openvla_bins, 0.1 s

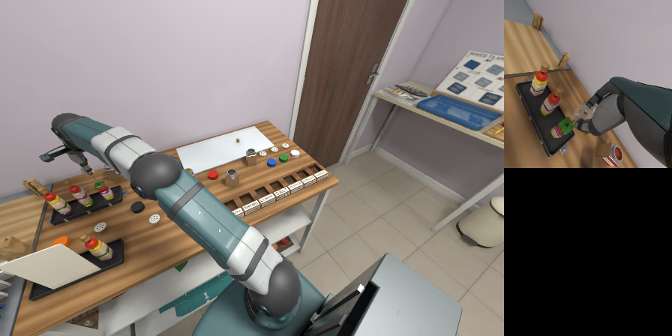R -609 4 696, -5 76 65, -80 -42 43, 14, tips 15 26 125, 15 66 125, 7 45 63. Base. Head -42 44. Camera 1521, 0 -72 -69

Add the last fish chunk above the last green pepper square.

129 130 130 129 126 129 0 128 128 128 128 128 128 128 128 128 128 128 128 128 128
